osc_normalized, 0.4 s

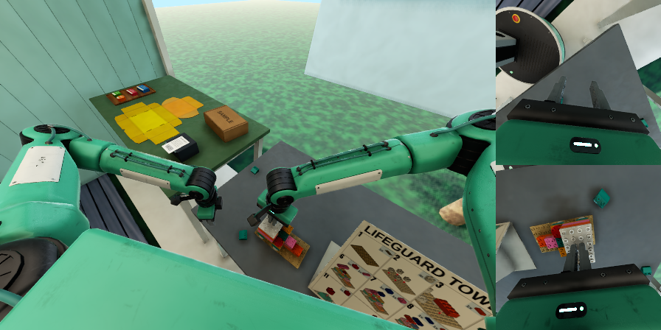R 379 -1 124, 1 -1 -100, 42 91 0, 5. L 361 218 80, 0 0 -100, 96 26 0, 48. Base. Head 15 48. Camera 131 22 668, 64 17 -74, 26 -97 0

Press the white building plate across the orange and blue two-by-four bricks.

[-0.086, 0.039, -0.054, 0.000, 0.000, 0.000, 0.86, 0.000, 0.002, -0.001, 0.000, 0.000, 0.000, 0.12, 0.000, 0.000, 0.000, 0.000, 0.000]
